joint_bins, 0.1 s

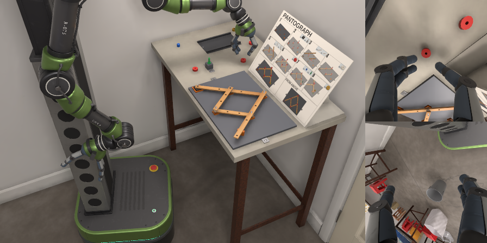R joints -14 -29 63 11 -105 14, -81 -238 718, -52 -11 -85, 85 -6 -52, 126, tips 0 -75 146, 12 74 147, -12 74 147. L joints 11 18 63 32 -53 126, 619 281 865, 0 0 -100, 87 -50 0, 36, tips 0 27 146, 12 -26 146, -12 -26 147. Torso joints 779. Base. Camera 290 -1223 1869, 2 73 -69, 100 -6 -4

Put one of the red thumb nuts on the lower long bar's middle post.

128 128 128 128 128 128 255 128 128 128 128 128 128 128 128 128 128 130 123 130 131 125 73 128 128 128 128 128 128 128 128 128 128 128 128 128
